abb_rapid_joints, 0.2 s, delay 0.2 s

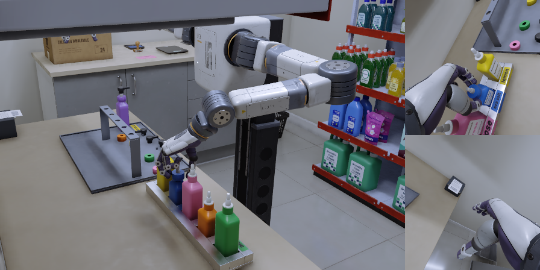R joints 98 84 -71 109 -96 82 -156, 491 -434 325, 0 0 -100, 100 0 0, 96, tips 15 -12 123, 21 106 124, 4 106 125, -13 107 122, -28 104 102. L joints 100 100 -109 113 102 -49 -30, 417 434 110, 0 1 -100, -81 59 1, 39, tips 15 -20 124, 24 -74 125, 6 -74 125, -10 -40 66, -22 -39 59. Torso joints 746. Base. Camera 792 1346 640, -40 -83 -39, -90 43 1
T_ROB_R: MoveAbsJ [98.3,84.3,-71.3,108.7,-95.8,81.6,-155.7], vmax, fine, tool0;
T_ROB_R: g_MoveTo 96.0;
T_ROB_R: Set_thumb [15.0,-12.0,123.1];
T_ROB_R: Set_index [21.1,105.6,124.2];
T_ROB_R: Set_middle [4.0,106.3,125.3];
T_ROB_R: Set_ring [-12.5,106.7,121.6];
T_ROB_R: Set_little [-28.1,104.4,102.2];
T_ROB_L: MoveAbsJ [99.5,100.1,-109.0,113.4,101.8,-48.5,-30.1], vmax, fine, tool0;
T_ROB_L: g_MoveTo 38.9;
T_ROB_L: Set_thumb [14.8,-19.9,124.0];
T_ROB_L: Set_index [23.7,-73.8,125.4];
T_ROB_L: Set_middle [6.2,-73.7,125.0];
T_ROB_L: Set_ring [-10.2,-40.0,65.9];
T_ROB_L: Set_little [-21.7,-38.7,59.1];
Set_torso [746.2];
Set_base [0.0,0.0,0.0];

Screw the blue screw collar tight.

T_ROB_R: MoveAbsJ [98.3,84.2,-71.3,108.7,-95.8,81.6,-155.6], vmax, fine, tool0;
T_ROB_R: Set_thumb [14.9,-12.0,123.1];
T_ROB_L: MoveAbsJ [96.2,102.2,-106.6,120.0,83.2,-44.7,0.5], vmax, fine, tool0;
T_ROB_L: g_MoveTo 39.2;
T_ROB_L: Set_thumb [14.8,-20.0,124.0];
T_ROB_L: Set_index [23.6,-73.7,125.4];
T_ROB_L: Set_middle [6.1,-74.1,124.9];
T_ROB_L: Set_ring [-10.3,-40.2,65.5];
T_ROB_L: Set_little [-21.3,-38.8,58.9];
Set_base [0.0,0.1,0.0];
